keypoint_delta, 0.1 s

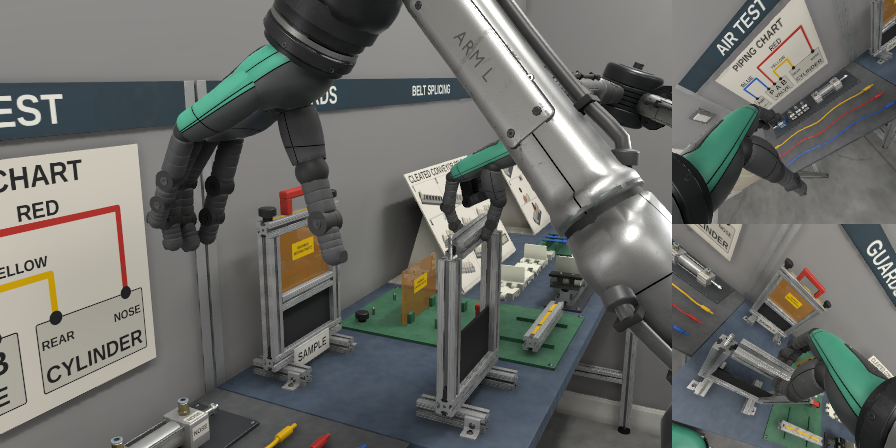R 189 208 888, 0 100 6, -85 -3 53, 19, tips 14 28 124, 24 61 125, 7 62 125, -10 44 55, -22 42 51. L -55 106 439, 0 100 0, 85 0 -52, 96, tips 15 12 123, 21 -106 124, 4 -106 125, -13 -107 122, -28 -104 102. Base. Camera 465, 0 21 98, 100 2 0

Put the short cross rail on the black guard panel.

R499502498485500506511501491t501513497i499493498m499494498r500499500l501499501 L500500500 B500500500
